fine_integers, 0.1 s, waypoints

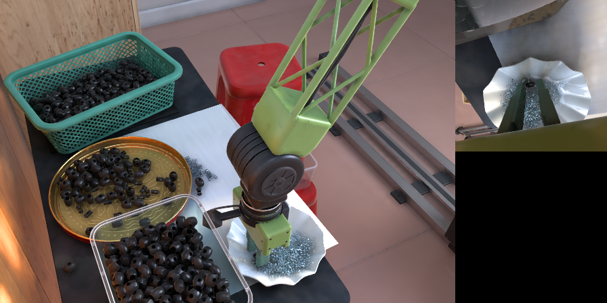R 965 -56 12, 0 0 -100, 2 -100 0, 22. Camera 1217 352 727, -31 -65 -69, -90 43 0
96465,-5621,1180,31404,242,-62,2208

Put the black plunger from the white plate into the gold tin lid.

96452,-5591,854,31416,1,0,2211
